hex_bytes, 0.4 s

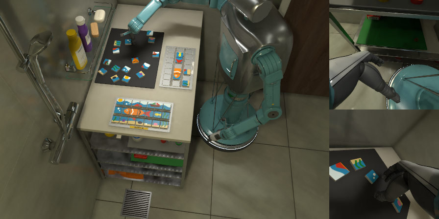R -203 1355 1402, 1 100 0, -24 0 97, 44, tips 15 17 125, 21 76 126, 4 76 126. L 335 1747 940, 24 75 62, 82 -50 29, 96, tips 15 12 123, 21 -106 124, 4 -106 125. Base. Camera 2219, 0 84 54, 100 0 0

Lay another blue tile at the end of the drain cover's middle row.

93E9608E08077FF9D0893800800800800800800800800800800800800800800800000800800800800800800800800800800800800
